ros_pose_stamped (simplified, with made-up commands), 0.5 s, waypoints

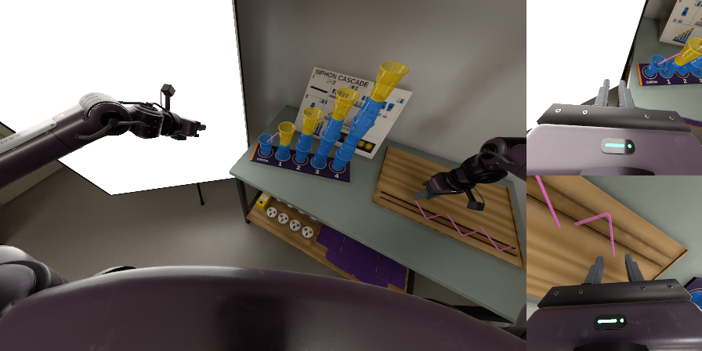R 492 -575 818, 10 2 -100, -15 99 0, 39. L 597 274 1004, 72 -22 -66, -30 -96 0, 16. Base. Camera 126 6 1418, 56 5 -83, 9 -100 0
right_pose: {position: {x: 0.4922, y: -0.5745, z: 0.8181}, orientation: {x: -0.074, y: 0.996, z: 0.006, w: 0.049}}
right_gripper: {position: 0.0388}
left_pose: {position: {x: 0.5967, y: 0.2744, z: 1.0041}, orientation: {x: 0.900, y: -0.137, z: 0.410, w: 0.060}}
left_gripper: {position: 0.0163}
base: {forward: 0.0000, left: 0.0000, turn_left: 0.000}

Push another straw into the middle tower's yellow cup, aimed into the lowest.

right_pose: {position: {x: 0.4936, y: -0.5741, z: 0.7871}, orientation: {x: -0.075, y: 0.996, z: 0.006, w: 0.049}}
right_gripper: {position: 0.0146}
left_pose: {position: {x: 0.5970, y: 0.2742, z: 1.0040}, orientation: {x: 0.900, y: -0.137, z: 0.410, w: 0.060}}
base: {forward: 0.0000, left: 0.0001, turn_left: 0.000}
